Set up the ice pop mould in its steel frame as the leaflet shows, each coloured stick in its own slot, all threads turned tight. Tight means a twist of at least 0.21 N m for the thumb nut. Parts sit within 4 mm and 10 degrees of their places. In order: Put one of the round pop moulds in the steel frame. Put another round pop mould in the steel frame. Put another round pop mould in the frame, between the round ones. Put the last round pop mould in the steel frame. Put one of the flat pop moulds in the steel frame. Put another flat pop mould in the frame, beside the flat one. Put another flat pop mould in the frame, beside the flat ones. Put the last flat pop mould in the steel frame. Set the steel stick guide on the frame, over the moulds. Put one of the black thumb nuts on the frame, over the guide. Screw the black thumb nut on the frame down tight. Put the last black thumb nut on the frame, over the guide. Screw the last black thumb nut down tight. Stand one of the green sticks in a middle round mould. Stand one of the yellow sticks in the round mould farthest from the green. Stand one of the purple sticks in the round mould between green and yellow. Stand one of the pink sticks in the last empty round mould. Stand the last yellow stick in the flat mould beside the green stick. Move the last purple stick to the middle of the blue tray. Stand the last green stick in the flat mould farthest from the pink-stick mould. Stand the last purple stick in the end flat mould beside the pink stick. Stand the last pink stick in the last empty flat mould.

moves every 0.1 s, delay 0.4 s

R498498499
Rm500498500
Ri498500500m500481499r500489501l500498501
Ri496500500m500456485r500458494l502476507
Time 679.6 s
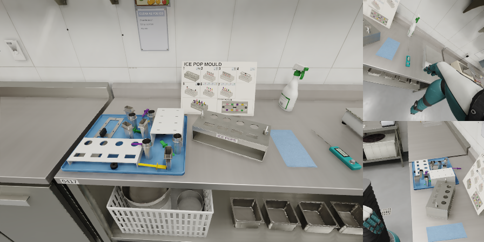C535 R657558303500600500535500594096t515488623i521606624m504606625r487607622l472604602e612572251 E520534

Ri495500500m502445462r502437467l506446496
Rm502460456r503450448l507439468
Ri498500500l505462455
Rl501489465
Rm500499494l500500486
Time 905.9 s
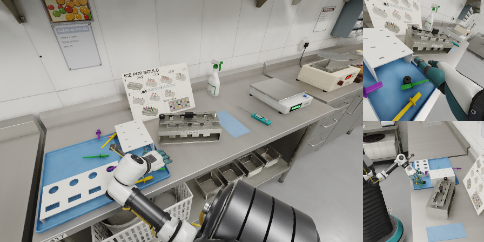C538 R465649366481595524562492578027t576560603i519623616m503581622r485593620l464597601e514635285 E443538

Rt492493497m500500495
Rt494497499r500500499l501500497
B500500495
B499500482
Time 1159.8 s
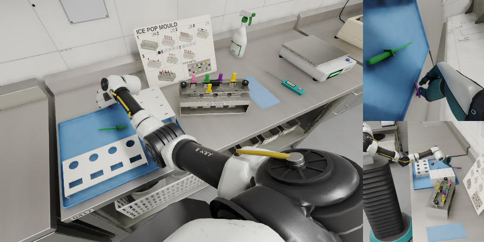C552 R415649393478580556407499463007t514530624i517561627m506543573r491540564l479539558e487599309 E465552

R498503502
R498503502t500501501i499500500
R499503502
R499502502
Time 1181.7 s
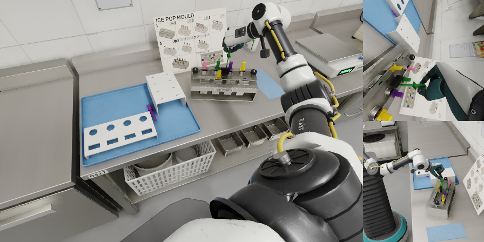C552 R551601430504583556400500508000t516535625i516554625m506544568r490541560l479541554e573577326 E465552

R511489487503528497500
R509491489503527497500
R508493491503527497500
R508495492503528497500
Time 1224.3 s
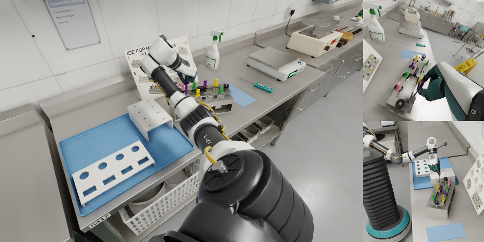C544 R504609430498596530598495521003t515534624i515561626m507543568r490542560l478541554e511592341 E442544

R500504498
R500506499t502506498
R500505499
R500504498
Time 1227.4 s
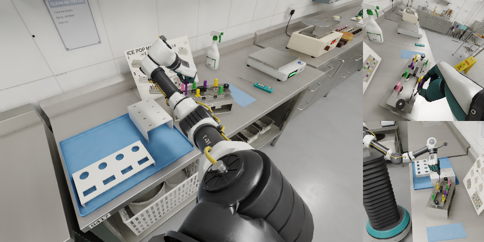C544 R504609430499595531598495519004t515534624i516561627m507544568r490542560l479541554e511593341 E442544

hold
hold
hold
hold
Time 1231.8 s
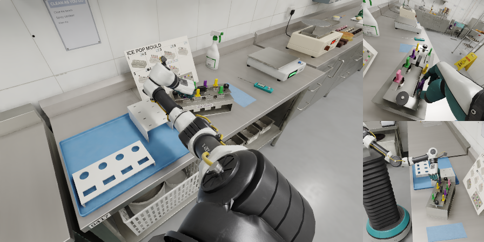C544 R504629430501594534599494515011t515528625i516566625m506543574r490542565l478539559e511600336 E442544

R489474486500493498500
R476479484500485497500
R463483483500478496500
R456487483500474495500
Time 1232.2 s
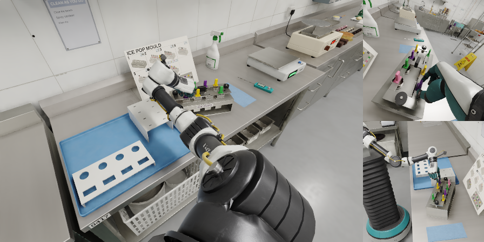C544 R503624428501594534599493515011t515528625i516566625m506543574r490540565l479539559e513600336 E442544

R454488483501473495500
R454488483501473495500
R455488483501473495500
R455488483500473495500
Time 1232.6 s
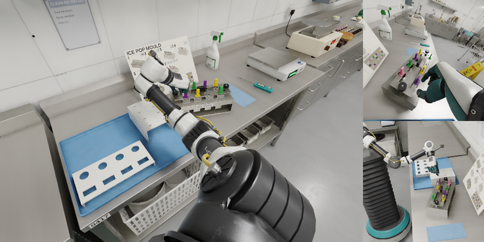C544 R491616422497594534592489539011t515528625i516566625m506543574r490540565l478539559e512604333 E442544

R456488484500474496500
R464490487501479497500
R474492490501484498500
R487495494500491499500
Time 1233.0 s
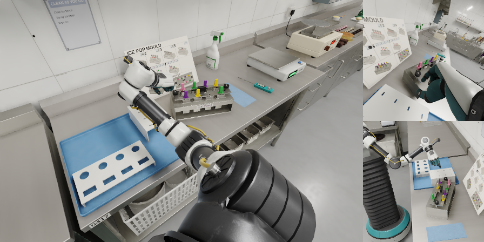C544 R472612415492594533568482571011t515528625i516566625m506543574r490540565l479539559e505609327 E442544

R496497497
hold
hold
hold
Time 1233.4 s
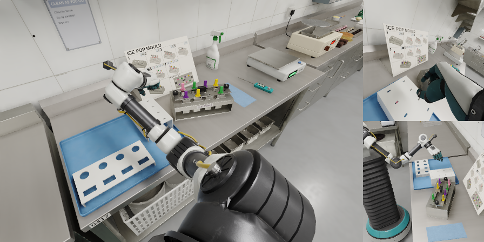C544 R458609411487595530545479587011t515528625i516566625m506543574r490540565l479539559e501611325 E442544

B500499499
B501493490
B502482473
R503499501500500500500 B503470455
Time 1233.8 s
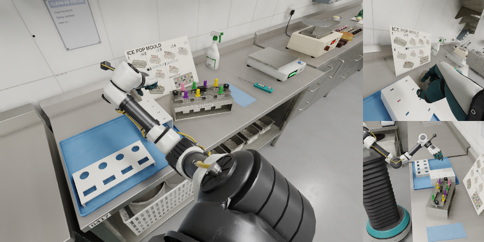C544 R458609411487595529544479587011t515528625i516566625m506543574r490540565l479539559e501611325 E442544

B504461444
B504458439
B504461443
B503468454
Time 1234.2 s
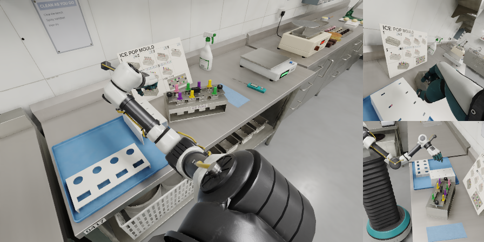C544 R459609412488595530544478587011t515528625i516566625m506543574r490540565l479539559e503611327 E442544

B502480470
hold
hold
hold
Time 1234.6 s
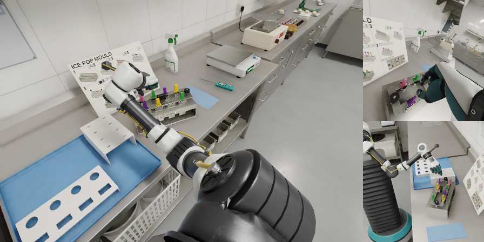C545 R458610410487595529544479587011t515528625i516566625m506543574r490540565l478539559e500611322 E442544

hold
hold
hold
hold
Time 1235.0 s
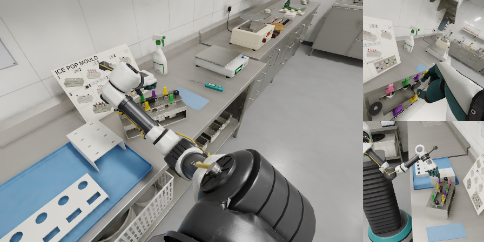C544 R457608410487595530544479587011t515528625i516566625m506543574r490540565l478539559e500611325 E442544

hold
hold
hold
E501500
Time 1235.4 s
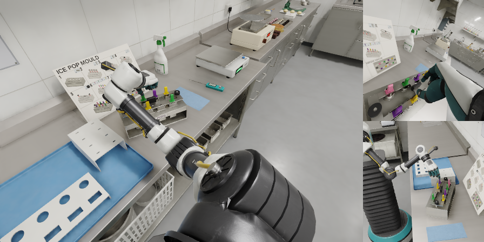C544 R458609411487595529544479587011t515528625i516566625m506543574r490540565l478539559e501611324 E442544

E513503
E537508
E564514
E578517
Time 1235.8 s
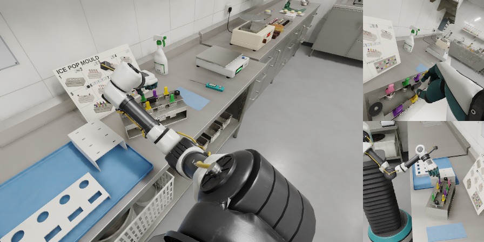C544 R458609411487595530544479587011t515528625i516566625m506543574r490540565l478539559e501611325 E442544

E569515
hold
hold
hold
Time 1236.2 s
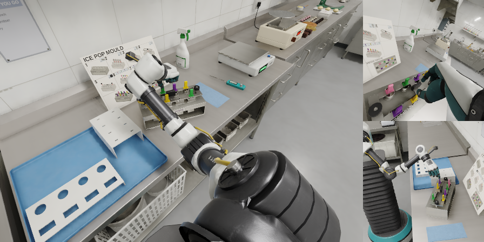C547 R497608415494595532562479576011t515528625i516566625m506543574r490540565l478539559e521610322 E455547

hold
hold
hold
hold
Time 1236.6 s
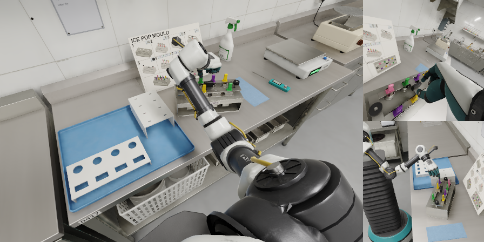C549 R524607414498595532572479566011t515528625i516566625m506543574r490540565l478539559e534609319 E463549

Rt502501500i499502500
Rt522511498i499513501m500501512r500500502l500500501
Rt544529487i502546494m498521541r499502525l500500512
Rt547546472i505562481m497571547r496537552l494515536
Rt526555459i509555475m496602516r493590538l485555541
Rt499549460i509533478m501582489r494595507l479577515
Rt487531474i507514488l486562493
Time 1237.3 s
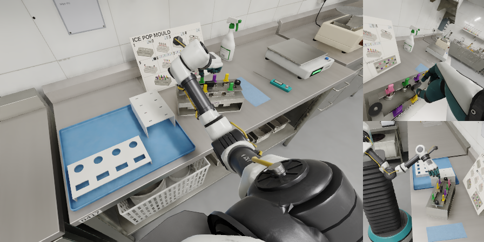C549 R525607414498595532572479566010t529534624i515575626m506543583r490540567l478539560e534609318 E463549

Rt495511489i503503496r500517489l496528486
Rt500501498i500488508m500495503r500503498l501507495
Rt504497502i498464514m500473512r501486508l502495503
Rt503495505i497451506m500451510r503463511l504478509
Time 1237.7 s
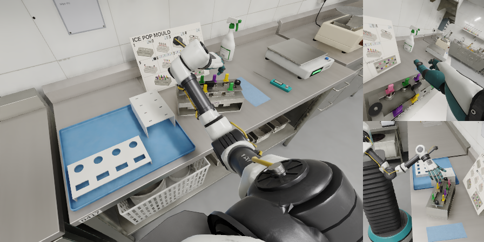C549 R525607414498595532572479566031t565596579i524640601m503644611r483630610l461603600e534609318 E463549

Rt502495506i498457497m500449498r503452504l507461505
Ri499477494m500467494r502461496l506463497
Rt501498502i500490497r501477491l504475491
Ri500496498m500495497l501490494
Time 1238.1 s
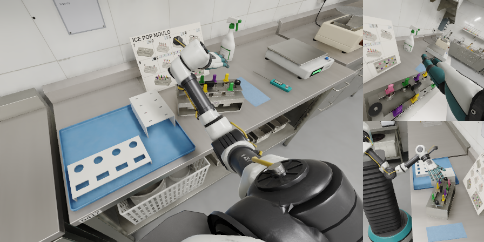C549 R525607414498595532572479566007t562600575i525615612m504629617r484629609l461613594e534609318 E463549

hold
R496499499500498500500
R486502499500493499500
R474506499500486497500
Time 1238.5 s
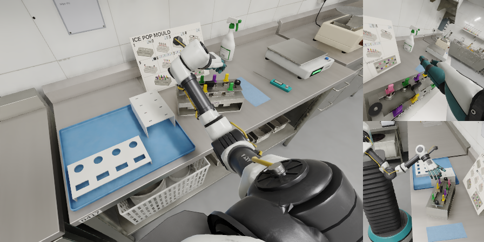C549 R525607414498595532572479566000t564596580i523582606m504586613r487580607l468570592e534609318 E463549

R463510500499480496500
R456512501499476495500
R453513501499474495500
R453513501499473496500
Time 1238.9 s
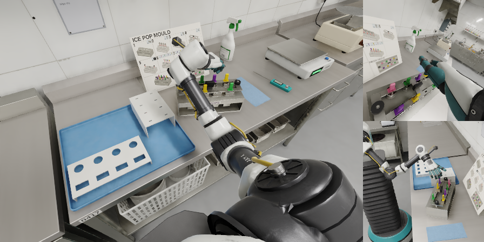C549 R521609414497595532567478571000t564596580i523580605m504584611r487578606l468569591e532611317 E463549

R453513501499474496500
R452513501499474496500
R452513501499474496500
R452513501499473496500
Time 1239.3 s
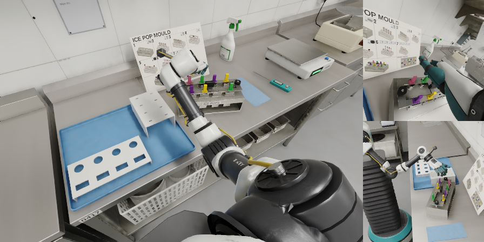C549 R503614415494596528537476590000t565596580i523580605m504584611r487578606l468569591e524613314 E463549

R452513502500473495500
R453512502500474496500
R452512501499474496500
R455513501499475496500
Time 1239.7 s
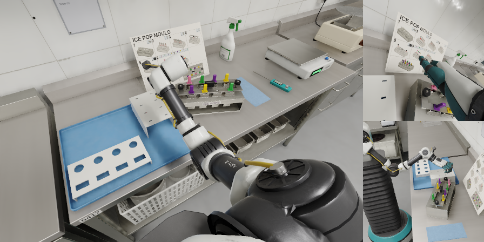C549 R483621416490597523500477597000t565596580i523580605m504584611r487578606l468569591e515612314 E463549

R458514501499477496500
R467516501500482497500
R482519500500490499500
R494522499500496500500
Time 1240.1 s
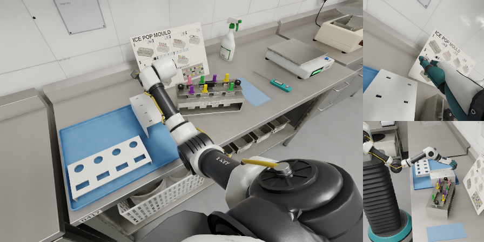C549 R463627417490598517462480590000t565596580i523580605m504584611r487578606l468569591e505606317 E463549

R500520498
R500516498
R500508498
hold
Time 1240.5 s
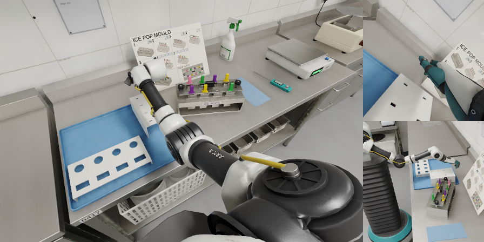C549 R452636418490599514443483580000t565596580i523580605m504584611r487578606l468569591e501601319 E463549

hold
hold
hold
hold
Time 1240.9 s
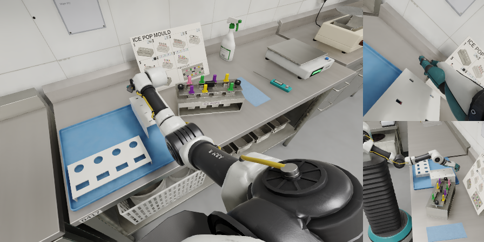C549 R451642418490598514442483580000t565596580i523580605m504584611r487578606l468569591e501602318 E463549

hold
R499504500
R498511500
R498515499
R499516499
R500515499
R500514497i499487493m500485492r501486492l502489493
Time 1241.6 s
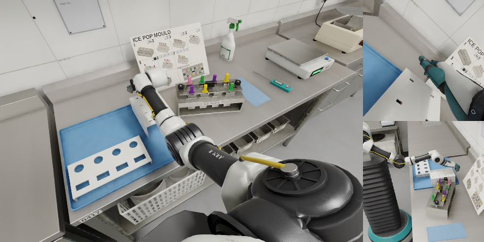C549 R451643418490598514442483580000t565596580i523580605m504584611r487578606l468569591e500601319 E463549

R501509495
R502504492i500488493m501487492r501488492l501490493
R503501492i500497498m500497498r500497498l500498498
R503501491i500497498m500497498r500497498l500498498
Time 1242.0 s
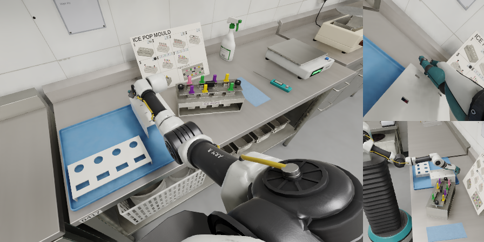C549 R451651418490598514442483580000t565596580i523580604m504583610r487578605l468568591e500600319 E463549

R504502491i500497498m500497498r500497498l500498498
R503502492
Ri500498498m500498498r500498498
R501502496
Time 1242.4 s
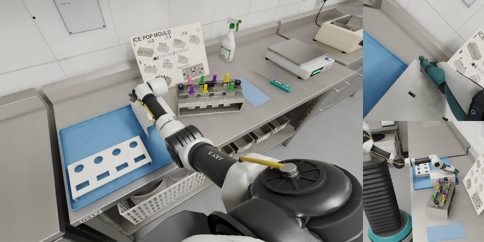C549 R452653416489598514443482580000t564596579i522566597m505568602r488563597l470557583e502604316 E463549

hold
hold
R502496496
R502490495
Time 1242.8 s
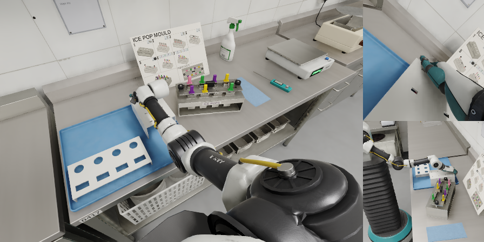C549 R452653414489598514443482580000t563598578i522563594m505565599r488560594l470556582e502606315 E463549

R502483494
R502476494
R503473494
R503474494
R502480495
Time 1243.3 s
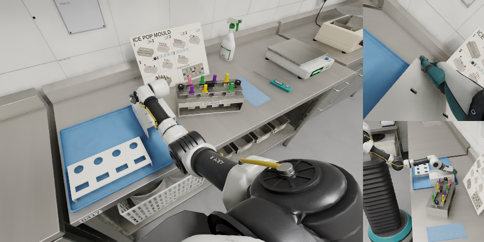C549 R453652413489599513443483580000t563596579i522563594m505565599r488560594l470556583e504607314 E463549

R501485497
hold
hold
hold
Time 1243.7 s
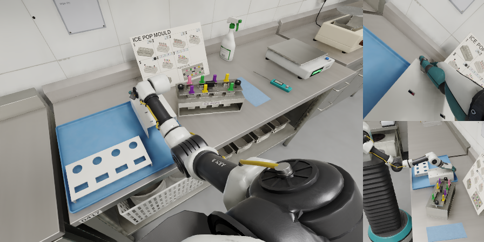C549 R454644411489598513443483580000t564596580i522563594m505565599r488560594l470556583e505609313 E463549

hold
hold
R501495499
hold
R501495499
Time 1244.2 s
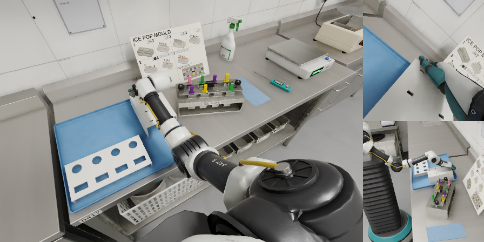C549 R454642411489598513443483580000t564596580i522563594m505565599r488560594l470556583e505609313 E463549

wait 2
R501490496
R502484494
R504479492
R504477491
